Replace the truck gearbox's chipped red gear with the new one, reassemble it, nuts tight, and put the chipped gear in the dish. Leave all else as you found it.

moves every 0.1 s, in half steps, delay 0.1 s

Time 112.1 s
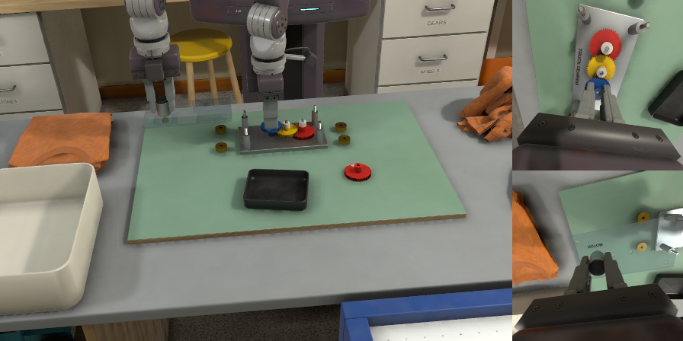C536 R440654520501600500600499506027e448539559 L496669524500600499506499400015e517553555

L501504502
hold
hold
L501498502500500500513
hold
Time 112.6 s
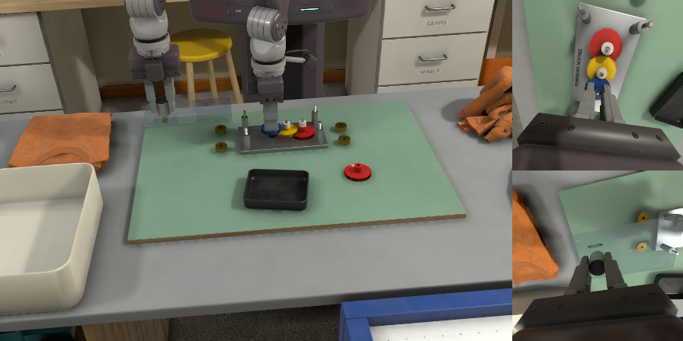C536 R440654520501600500600499506027e448539559 L495670524500600500506500400027e517553555

hold
hold
L503494501498498501500
L504482500498494501500
L515470499500484500500
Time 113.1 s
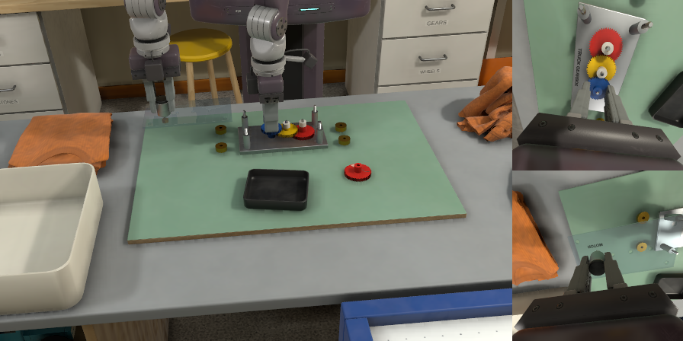C536 R440654520501600500600499506027e448539559 L496668524499600499508499400028e517552555

L539462496500468500500
R507496502 L566466493500456500508
R520496503 L588482489500452500500
R542496504 L601498486502452499500
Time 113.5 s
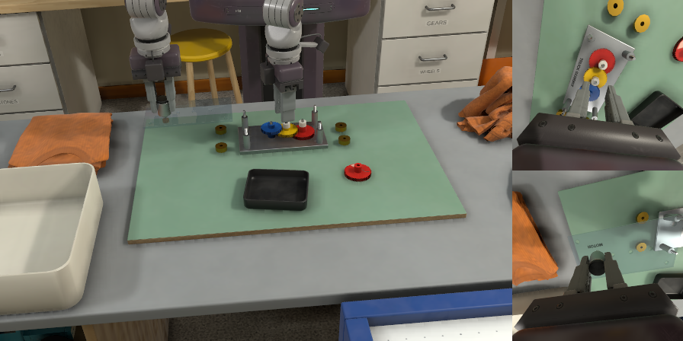C536 R442654521500600499600500506027e449539559 L508662522499600499536499407036e526546556

R572496505 L605504485502452499500
R595496508 L601508486500452500500
R608496509 L593514487499452498500
R612496510 L576520491499452498500
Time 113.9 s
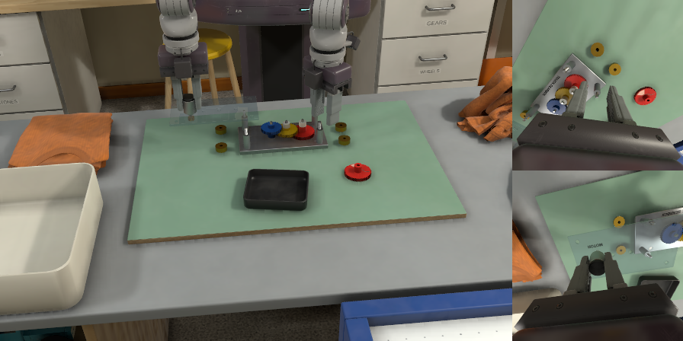C536 R460654521500600499600500506027e460538560 L529664519499600499567500426036e539546551

R612496510 L543526495499452498500
R607498507 L516524498499460498500
R603504507 L503512501499478498500
R584514508
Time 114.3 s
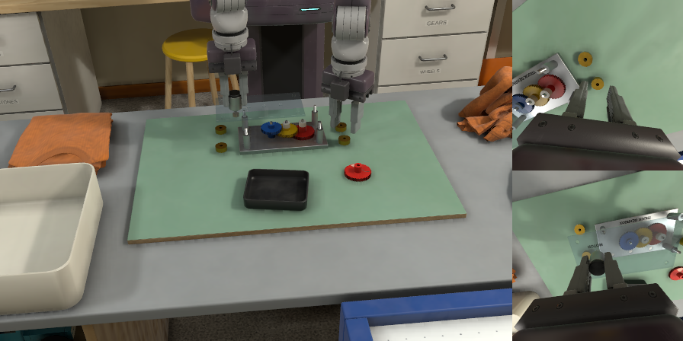C536 R484655523500600500600500506027e473539561 L535669518500600499585500447036e542549549

R549522505 L501500502500500500500
R520524503
L498498501
hold
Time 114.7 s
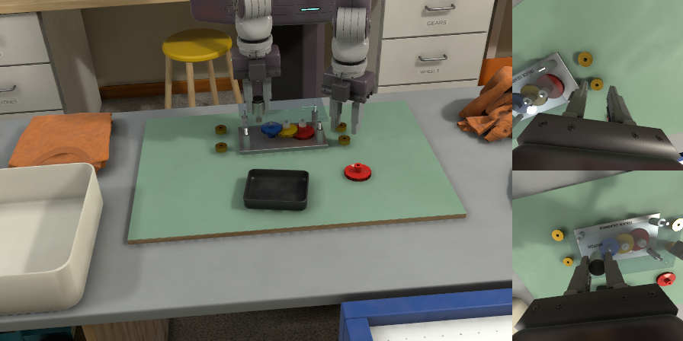C536 R490659523501600500600499506027e477542559 L535669518500600499585500447036e542549549

R499498503
hold
hold
hold
R498498501
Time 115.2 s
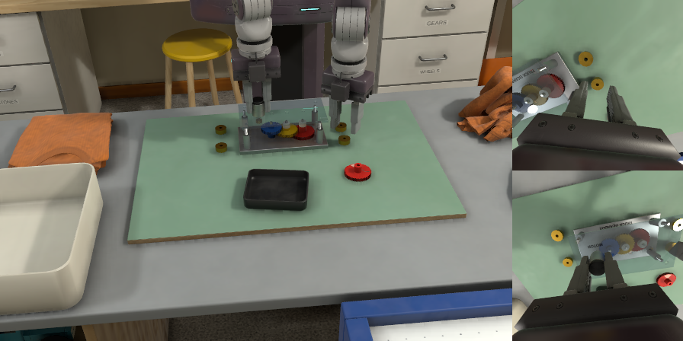C536 R490659523501600500600499506027e477543559 L535669518500600499585500447036e542549549

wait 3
R499498503
R499502503
R498506501
R500508500
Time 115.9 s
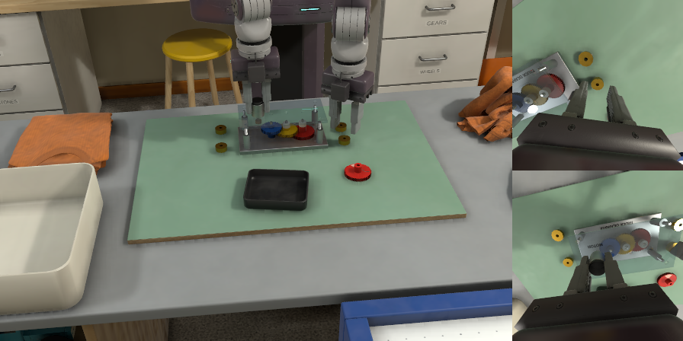C536 R490660523501600500600499506027e477543558 L535669518500600499585500447036e542549549

R501508502
R499508503
R499508503
R500508500
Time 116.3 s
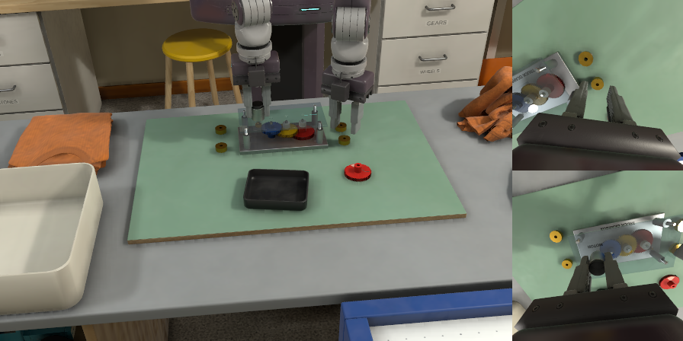C536 R490662523501600500600499506027e477545557 L535669518500600499585500447036e542549549

R501510502
R501506502
hold
R499498503
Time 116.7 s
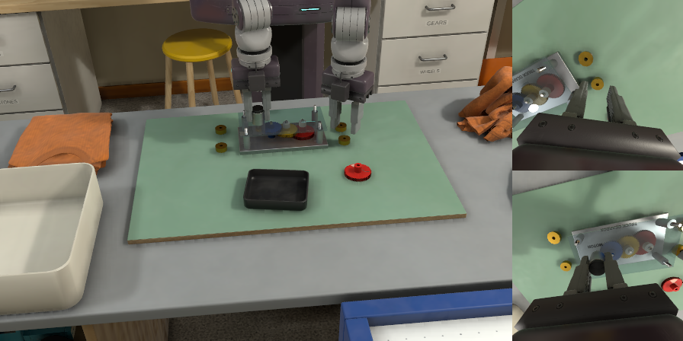C536 R490664523501600500600499506027e478546556 L535669518500600499585500447036e542549549

R499498503
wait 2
R501500502500500500510
R501500502500500500505
hold
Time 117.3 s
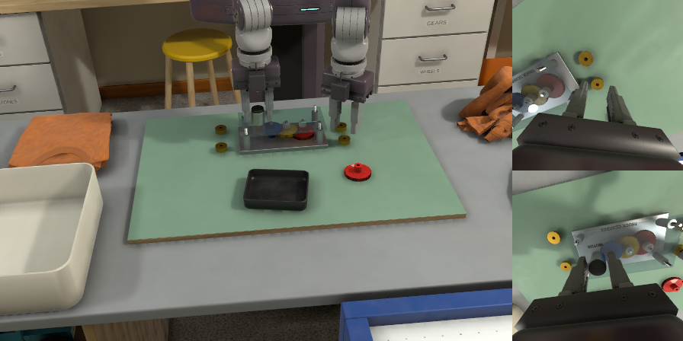C536 R490664523500600500600500506031e478546556 L535669518500600499585500447036e542549549

hold
R498492501 L501498502500494500500
R499480503498496501500 L501498502500486500500
R499460503498488501500 L499498503500480500500
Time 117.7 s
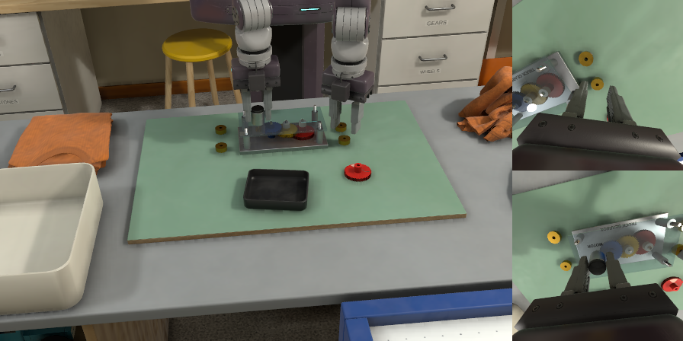C536 R490663523500600499600500507032e478545557 L535669518500600500587500451036e542549549

R499438503500480500500 L499498503500478500500
R484444508500476500504 L499496503500476500500
R459478522500474500500 L501496502500476500500
R438514529502472499500 L500498500500476500500
